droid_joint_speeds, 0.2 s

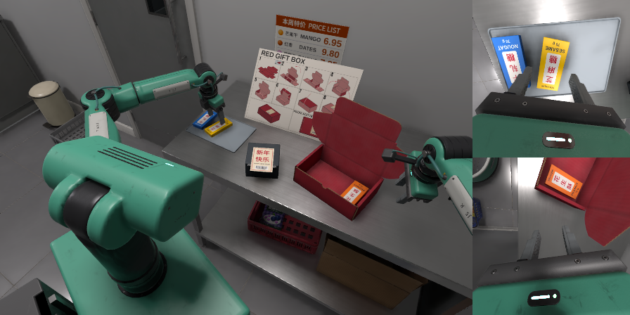R joints 111 37 -103 88 -73 75 -79, 675 -166 189, 16 21 -96, 77 58 26, 40. L joints 97 74 -98 89 -89 82 -165, 592 554 70, 12 -1 -99, 1 -100 1, 70. Torso joints 611. Base. Camera 69 -255 828, 41 55 -73, 76 -64 -5

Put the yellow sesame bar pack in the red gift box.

[0.00, 0.00, 0.00, 0.01, 0.00, 0.00, 0.00, 0.63, -0.20, -0.03, -0.04, -0.03, -0.05, -0.24, 0.01, 0.37, 0.001, 0.000, 0.000, 0.00]
